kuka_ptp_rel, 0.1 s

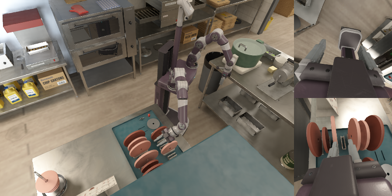R joints 56 39 33 57 109 -54 -77, 234 -744 236, -47 -66 -58, -87 44 20, 30. L joints 0 12 20 111 0 37 0, 397 186 229, 0 0 -100, 0 -100 0, 94. Torso joints 755. Base. Camera 520 -1282 1398, -38 55 -75, 82 57 0

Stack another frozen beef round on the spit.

R: PTP_REL {A1 -1.26, A2 2.69, A3 -1.08, A4 -2.22, A5 1.30, A6 0.95, A7 1.44}
